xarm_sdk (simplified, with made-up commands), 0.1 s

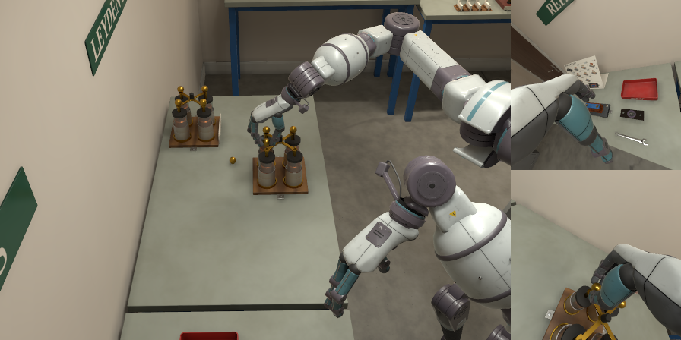R 460 -709 199, 0 0 -100, 71 -70 0, 17, tips 21 40 153, 30 77 155, 6 77 154. L 777 -31 402, 0 0 -100, -100 0 0, 119, tips 22 14 152, 30 -130 154, 6 -130 154. Base. Camera 1322 352 1243, -46 -60 -65, -79 62 -1
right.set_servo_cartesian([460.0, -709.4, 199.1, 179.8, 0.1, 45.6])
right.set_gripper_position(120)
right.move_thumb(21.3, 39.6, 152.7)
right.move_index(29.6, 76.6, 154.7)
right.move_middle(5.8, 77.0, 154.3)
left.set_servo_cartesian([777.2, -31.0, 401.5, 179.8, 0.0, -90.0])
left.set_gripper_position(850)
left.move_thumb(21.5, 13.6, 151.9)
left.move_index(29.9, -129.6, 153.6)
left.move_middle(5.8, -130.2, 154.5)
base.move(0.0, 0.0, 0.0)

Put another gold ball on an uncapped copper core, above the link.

right.set_servo_cartesian([459.3, -709.0, 197.5, 179.8, 0.1, 45.6])
right.set_gripper_position(16)
right.move_thumb(22.4, 52.4, 148.8)
right.move_index(29.2, 67.9, 152.1)
right.move_middle(6.1, 73.3, 153.0)
base.move(0.0, -0.1, 0.0)
